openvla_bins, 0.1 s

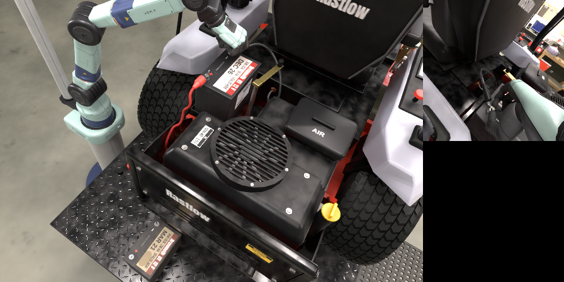R 66 -294 941, -4 40 92, 96 26 -7, 2, tips 18 34 107, 19 57 109, 6 45 63, -10 43 56, -22 42 51. Camera 1929, 9 -54 -83

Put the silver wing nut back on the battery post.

128 128 128 128 128 128 7 128 126 128 128 130 128 128 128 128 128 128 128 128 128 128
